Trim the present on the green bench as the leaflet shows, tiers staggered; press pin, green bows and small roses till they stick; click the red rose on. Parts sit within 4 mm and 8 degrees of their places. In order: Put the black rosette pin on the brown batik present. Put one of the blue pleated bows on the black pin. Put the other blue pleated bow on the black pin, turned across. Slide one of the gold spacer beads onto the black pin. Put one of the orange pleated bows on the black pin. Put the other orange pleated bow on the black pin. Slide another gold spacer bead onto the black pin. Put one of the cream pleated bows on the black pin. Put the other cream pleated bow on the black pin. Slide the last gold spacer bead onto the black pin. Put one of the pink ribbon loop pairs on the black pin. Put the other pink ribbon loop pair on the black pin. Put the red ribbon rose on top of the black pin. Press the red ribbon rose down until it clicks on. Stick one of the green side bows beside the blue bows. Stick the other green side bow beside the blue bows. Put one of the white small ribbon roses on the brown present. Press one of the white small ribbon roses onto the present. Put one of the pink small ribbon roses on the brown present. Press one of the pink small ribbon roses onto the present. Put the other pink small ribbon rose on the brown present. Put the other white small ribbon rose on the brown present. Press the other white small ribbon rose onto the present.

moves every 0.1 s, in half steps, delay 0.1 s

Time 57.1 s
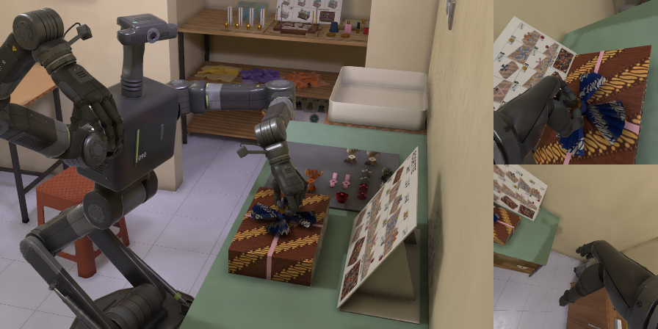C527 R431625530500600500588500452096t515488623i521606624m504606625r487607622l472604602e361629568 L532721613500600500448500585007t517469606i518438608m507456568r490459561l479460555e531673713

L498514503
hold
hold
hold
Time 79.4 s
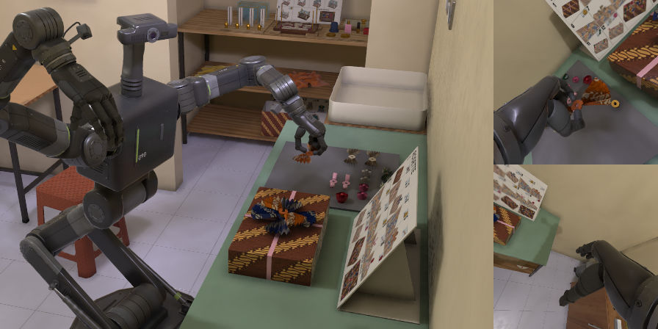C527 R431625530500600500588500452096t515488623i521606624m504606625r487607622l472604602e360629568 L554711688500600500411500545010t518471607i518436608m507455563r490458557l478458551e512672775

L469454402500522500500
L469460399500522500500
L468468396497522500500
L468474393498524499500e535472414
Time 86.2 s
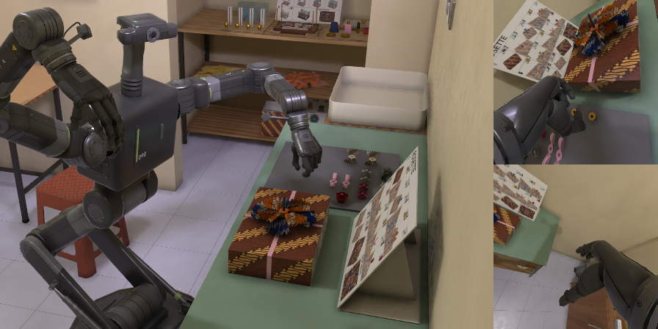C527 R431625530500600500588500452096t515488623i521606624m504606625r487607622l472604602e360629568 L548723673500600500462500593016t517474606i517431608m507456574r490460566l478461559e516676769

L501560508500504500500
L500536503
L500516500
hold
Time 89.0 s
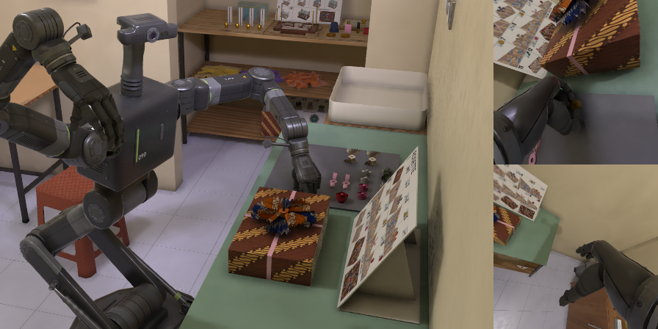C527 R431625530500600500588500452096t515488623i521606624m504606625r487607622l472604602e360629568 L548744675500600500464500593010t517471606i518435607m507456574r490460566l478461559e516682770

Lt500501500i500500501
Lt500500499i500501499m500500499
Lt500497498i500503498m500500497r500500497l501500497
hold
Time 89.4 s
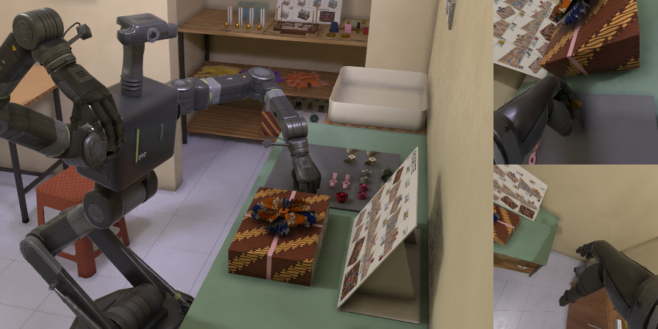C527 R431625530500600500588500452096t515488623i521606624m504606625r487607622l472604602e360629568 L548744675500600500464500593010t517471606i518437607m507456574r490460566l478461559e515682770

Lt501496499i501504499m500500497r500500497
L500492500m500500497r500500497l501500498
L500478500t500497499m500500497l501500498
L500458500t500496499i501505499m500500497r500500497l500500498
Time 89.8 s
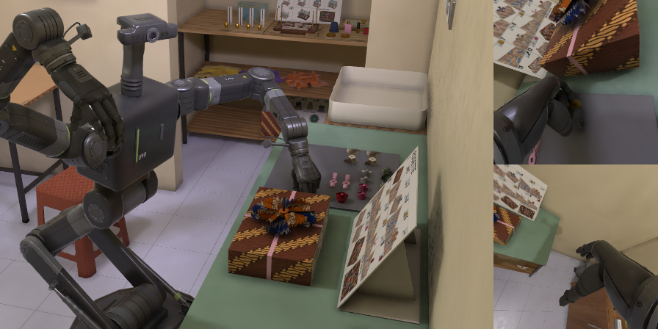C527 R431625530500600500588500452096t515488623i521606624m504606625r487607622l472604602e360629568 L548744675500600500464500593008t518469606i518438607m507456570r490460562l479461556e515682770

L498440499500504500500m500500497r500500497l500500498
L498422493500510500500
L496406485500516500500i500505498m500500497r500499498l500499498e510470487
L493398472500520500500
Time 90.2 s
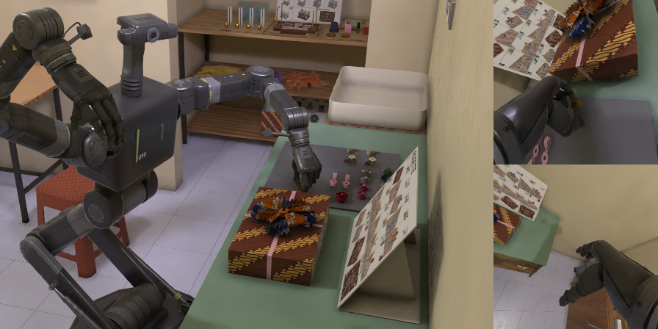C527 R431625530500600500588500452096t515488623i521606624m504606625r487607622l472604602e360629568 L548734674500600500467500594007t518469606i518438608m507456566r490460559l479460554e515680770

L489400462500522500500
L487404448500522500500m500499498r499499499l500499499
L483414437500522500500
L479424424500522500500
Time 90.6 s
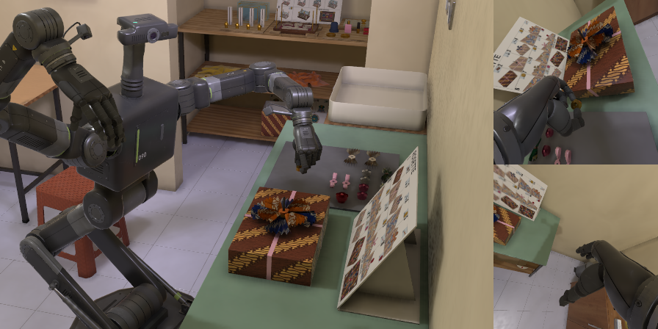C527 R431625530500600500588500452096t515488623i521606624m504606625r487607622l472604602e361629568 L546714667500600500480500598007t518469606i518438608m507456564r490459558l479459552e519674764

L477436415500522500500r500499499l500499499e535466416
L475448406500522500500e532464411
L473460402499522502500
L473470400499522502500
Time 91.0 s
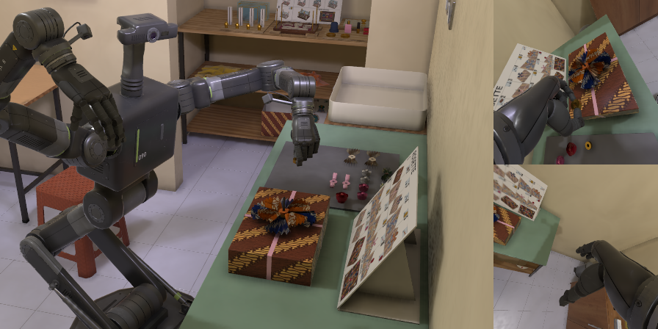C527 R431625530500600500588500452096t515488623i521606624m504606625r487607622l472604602e360629568 L542701650500600500496500600008t518469606i518438608m507455563r490458556l478458551e526667749

L473476397500522500500
L471484398498522499500
L471490398498520499500e505488396
L474500408498518499500
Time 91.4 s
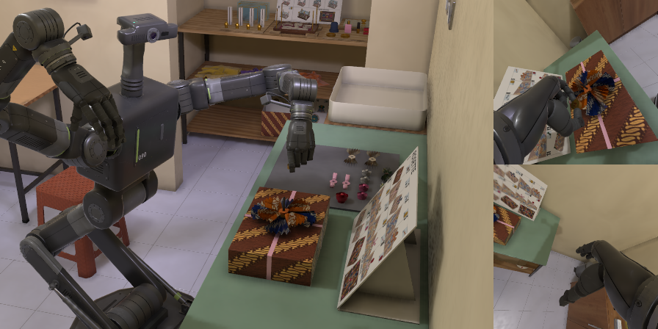C527 R431625530500600500588500452096t515488623i521606624m504606625r487607622l472604602e360629568 L536696630500600501511499599008t518469606i518438608m507455563r490458556l478458551e530665728

L477512420498518499500
L484522448497514500500
L491530476
L498524496
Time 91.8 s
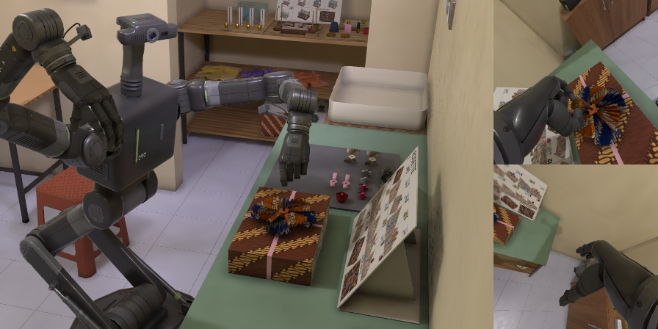C527 R431625530500600500588500452096t515488623i521606624m504606625r487607622l472604602e360629568 L532699613500600500523500597008t518469606i518438608m507455563r490458556l478458551e530666711

L499514504500500500500
hold
hold
hold
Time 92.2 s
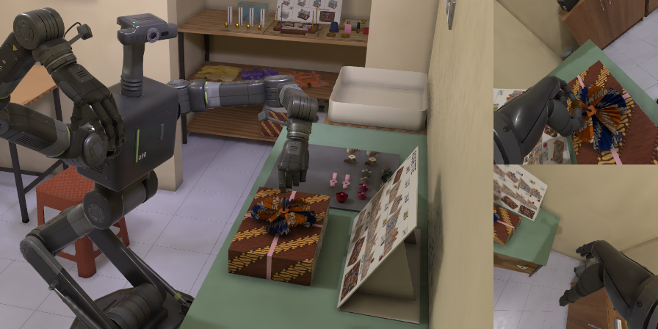C527 R431625530500600500588500452096t515488623i521606624m504606625r487607622l472604602e360629568 L532702613500600500524500597008t518469606i518438608m507455563r490458556l478458551e530668711

hold
hold
L500496507
hold
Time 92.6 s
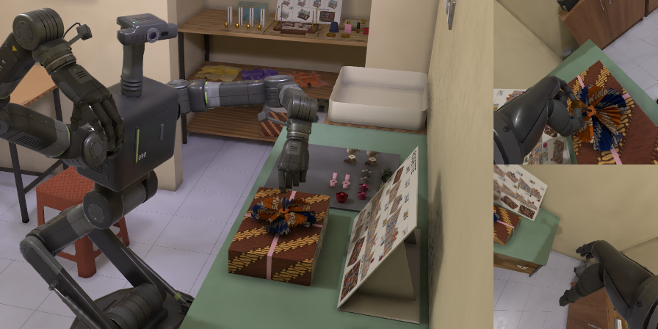C527 R431625530500600500588500452096t515488623i521606624m504606625r487607622l472604602e360629568 L532702612500600500524500597008t518469606i518438608m507455563r490458556l478458551e530668711

hold
hold
L500508500
L501520498t499498499m500500501r500499500l501501501
L500528500i501504498m500501502r500499501
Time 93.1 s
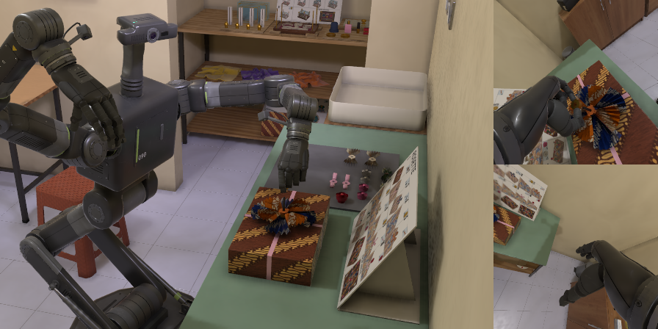C527 R431625530500600500588500452096t515488623i521606624m504606625r487607622l472604602e360629568 L532702613500600500524500597008t518469606i518438608m507455563r490458556l478458551e530668711

L499528502t500499500r500500502l501501502
L499528502t500499500i501503498m500501502
L500530503m500500502r500501502l500501502e501510506
L500536503m500500503
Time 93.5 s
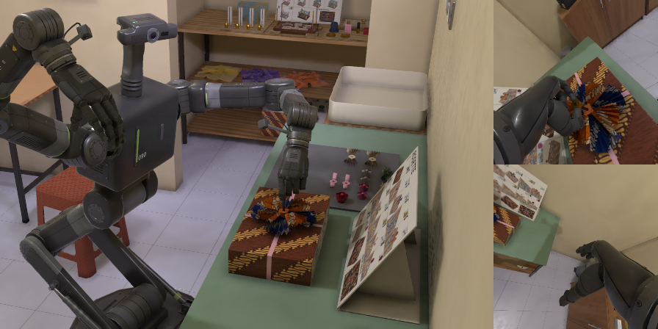C527 R431625530500600500588500452096t515488623i521606624m504606625r487607622l472604602e360629568 L532708612500600500524500597008t518470607i518438608m507456565r490458558l479459553e531671711

L498540503i500503499r500500502
L498540503l501500501
L499532502r500500501
L500524503m500500501
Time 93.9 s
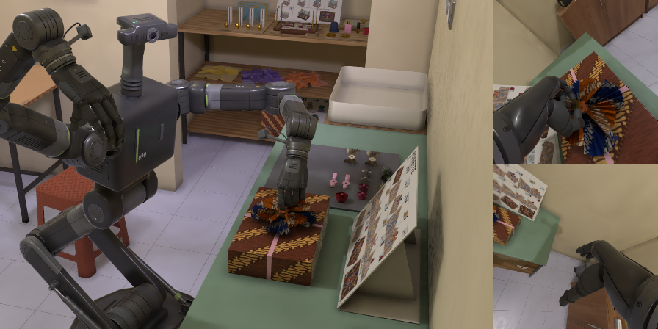C527 R431625530500600500588500452096t515488623i521606624m504606625r487607622l472604602e360629568 L532716612500600500524500597008t518470607i518438608m507456568r490458560l479460554e531674712

L500514503l500500501
hold
Lt500499499
hold
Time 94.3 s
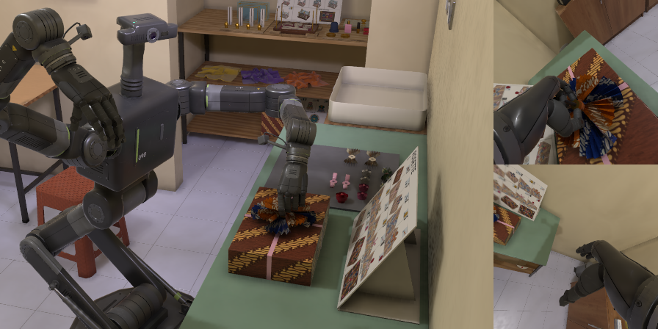C527 R431625530500600500588500452096t515488623i521606624m504606625r487607622l472604602e360629568 L532719612500600500524500597008t518470607i518438608m507456568r490458561l479460555e531676712

hold
Li500501500
Lt500500501i500500501
Lt500501500i500499500
Lt500502500i500498500
Lt500503501i500497500
Lt500504501i500497500
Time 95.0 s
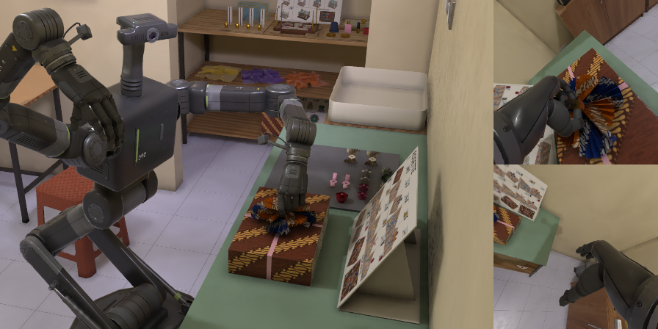C527 R431625530500600500588500452096t515488623i521606624m504606625r487607622l472604602e360629568 L532719612500600500524500597009t518471606i518437607m507456569r490458561l479460555e531676712

Lt499507501i499495500m500500502r500500502l500500501
Lm500500504r500501503l500501502
Lt499503499m500500504r500502503l500501503
Lt500499499m499500503r500501503
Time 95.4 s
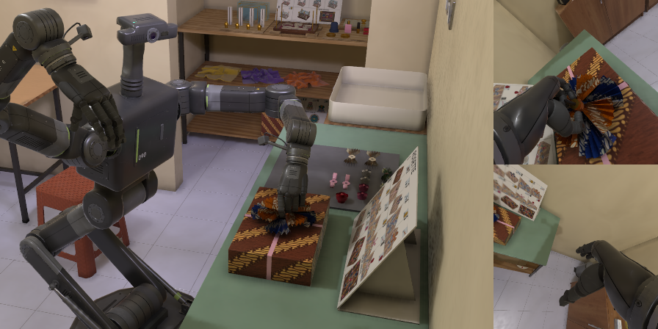C527 R431625530500600500588500452096t515488623i521606624m504606625r487607622l472604602e360629568 L532720612500600500524500597018t517477607i517431608m507456571r490459562l478460556e531676712

L498486503
L499468502t500499500m500500501r500500502l501500501
L501440506500494500500
L504418511500484500500e497450510
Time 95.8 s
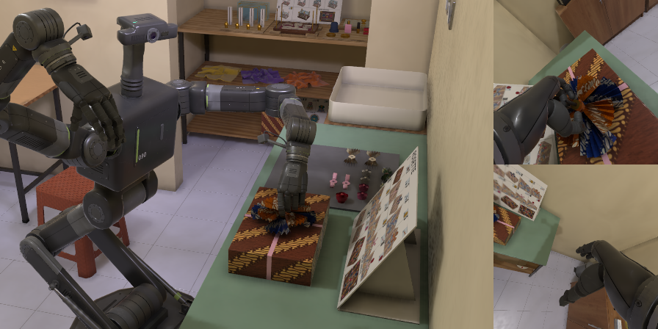C527 R431625530500600500588500452096t515488623i521606624m504606625r487607622l472604602e360629568 L532717613500600500524500597018t517476606i517431608m506456573r490460565l479461559e531675712

L518418539500474500500e498446539
L537440581500468500500e498458579
L554468614500466500500
L560484626500464500500
